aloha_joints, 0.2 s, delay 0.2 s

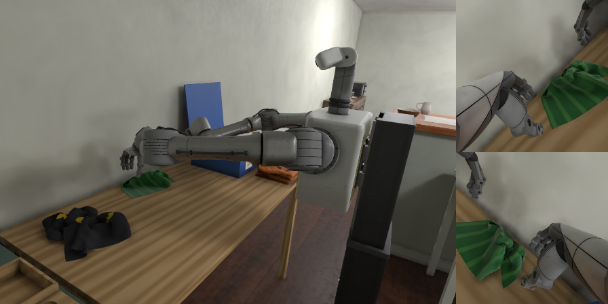R joints 70 44 -79 85 36 -49 69, 827 -138 910, 19 3 -98, 97 15 20, 64, tips 12 11 134, 25 91 136, 6 91 135, -11 92 132. L joints 78 42 -88 80 46 -40 64, 837 109 911, 15 -4 -99, -95 28 -16, 65, tips 12 -10 134, 25 -92 135, 6 -92 135, -12 -92 132. Torso joints 695. Base. Camera -95 1010 1426, 44 -84 -31, -87 -49 7
[1.357, 0.726, -1.538, 1.395, 0.805, -0.690, 1.109, 0.63, 0.012, -0.010, 0.134, 0.025, -0.092, 0.135, 0.006, -0.092, 0.135, -0.012, -0.092, 0.132, 1.228, 0.760, -1.373, 1.477, 0.624, -0.853, 1.208, 0.62, 0.012, 0.011, 0.134, 0.025, 0.091, 0.136, 0.006, 0.091, 0.135, -0.011, 0.092, 0.132, 0.695, 0.000, 0.000, 0.000]

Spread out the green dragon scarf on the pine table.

[1.197, 0.588, -1.444, 1.184, 0.442, -0.552, 1.247, 0.63, 0.012, -0.010, 0.134, 0.025, -0.092, 0.135, 0.006, -0.092, 0.135, -0.012, -0.092, 0.132, 1.089, 0.624, -1.325, 1.283, 0.202, -0.760, 1.430, 0.62, 0.012, 0.011, 0.134, 0.025, 0.091, 0.136, 0.006, 0.091, 0.135, -0.011, 0.092, 0.132, 0.691, 0.000, 0.000, 0.000]
